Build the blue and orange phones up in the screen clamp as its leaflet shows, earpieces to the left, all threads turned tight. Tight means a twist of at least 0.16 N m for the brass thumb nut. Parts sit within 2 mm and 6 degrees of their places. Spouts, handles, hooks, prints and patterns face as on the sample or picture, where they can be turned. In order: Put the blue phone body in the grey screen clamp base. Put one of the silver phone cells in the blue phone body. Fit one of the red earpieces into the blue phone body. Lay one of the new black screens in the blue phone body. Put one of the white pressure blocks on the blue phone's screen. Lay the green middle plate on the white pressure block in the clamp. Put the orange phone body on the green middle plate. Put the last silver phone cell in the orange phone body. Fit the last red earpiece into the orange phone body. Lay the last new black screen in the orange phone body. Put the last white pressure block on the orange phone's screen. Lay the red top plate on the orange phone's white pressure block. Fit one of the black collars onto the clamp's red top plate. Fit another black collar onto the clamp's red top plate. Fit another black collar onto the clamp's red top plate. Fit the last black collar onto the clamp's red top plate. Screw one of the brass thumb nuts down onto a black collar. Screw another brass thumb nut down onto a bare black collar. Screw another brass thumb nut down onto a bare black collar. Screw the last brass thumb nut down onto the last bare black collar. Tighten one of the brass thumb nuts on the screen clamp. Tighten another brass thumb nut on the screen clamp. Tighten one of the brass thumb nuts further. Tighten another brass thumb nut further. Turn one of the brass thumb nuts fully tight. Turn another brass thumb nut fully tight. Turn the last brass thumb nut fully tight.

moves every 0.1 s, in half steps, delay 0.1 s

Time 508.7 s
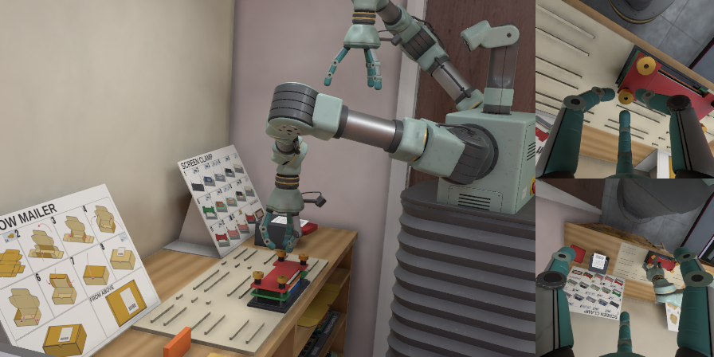C512 R562517658500600500447500415142t500418647i571541647m429541647e609487700 L517619619499600500562500421034t500525646i522488647m478488647e517528556

L504498500
hold
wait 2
L503502499500478500500
L504506497500450500500
L504512497500418500500
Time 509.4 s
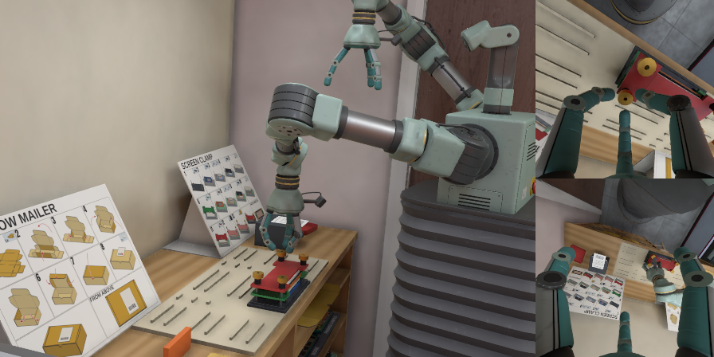C512 R562517658500600500447500415142t500418647i571541647m429541647e609487700 L517620619499600500564500423034t500525646i522488647m478488647e517528556

L503514499500400500500e496520500
L502514501502400501500
L502512501502414501500t500496500i496502500m504502500
L502506501500442500500t500489500i490505500m510506500
L503502499500468500500t500491500i493504500m507504500
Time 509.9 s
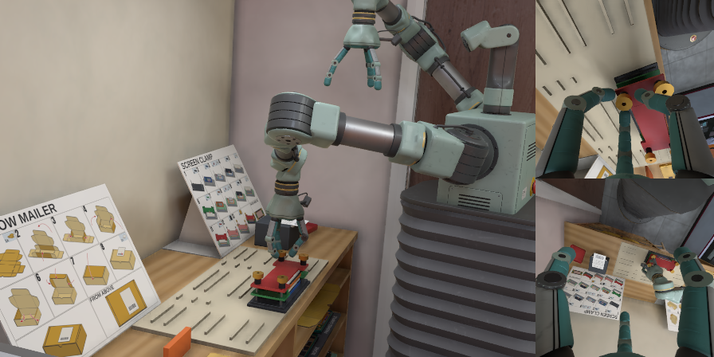C512 R562517658500600500447500415142t500418647i571541647m429541647e609487700 L517623619500600500599500487030t500523646i520489647m480489647e516533556

Lt500494498i492505496m509505496
L504498500t500489494i483509490m517510490
Lt500483490i476513484m523514484
Lt500484491m522513485
L504496502500508500500
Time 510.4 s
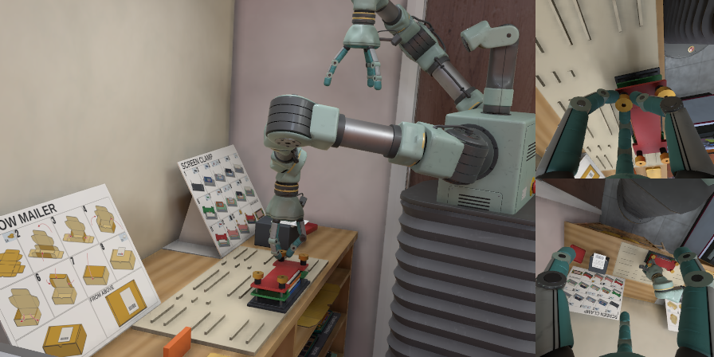C512 R561518658500600500447500415142t500418647i571541647m429541647e609487700 L517624619500600500600500496018t500516645i515492646m485492646e516534555

L504496500500514500500
L503496499500520500500
L503496499500520500500i477513484m523512485
L503496499500514500500
Lt500484491i476515483m524511484
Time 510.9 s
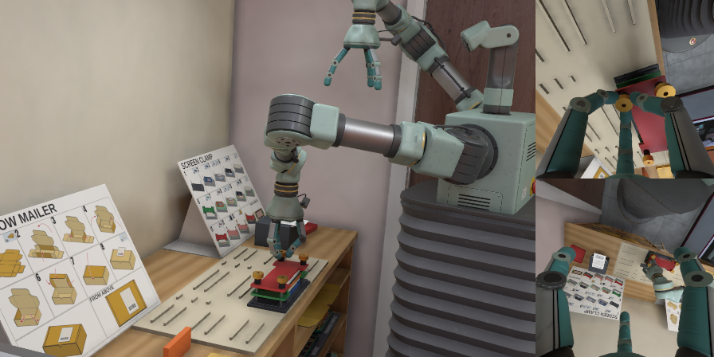C512 R562517658500600500447500415142t500418647i571541647m429541647e609487700 L517624619500600500599500486017t500516645i515491646m485493646e516533555

Lm525511484
Lt500483491m526511484
L504496500t500483490i475516482m526511483
L504496500499502502500
L504496500499506502500
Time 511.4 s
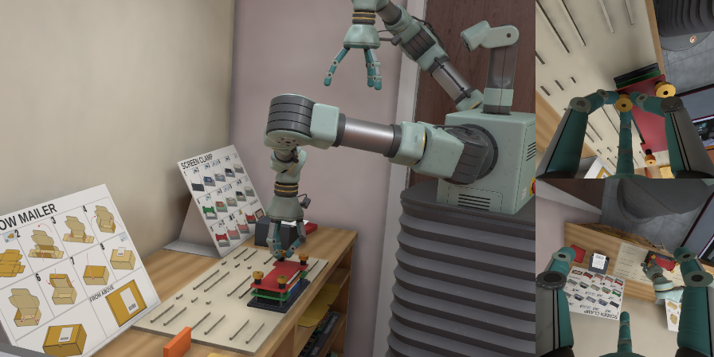C512 R562517658500600500447500415142t500418647i571541647m429541647e609487700 L517624619500600500599500483017t500516645i515491646m485493646e516533555

L504496500500510500500
L504496502500512500500
L504496502500512500500m527510483
hold
L504496500500504500500
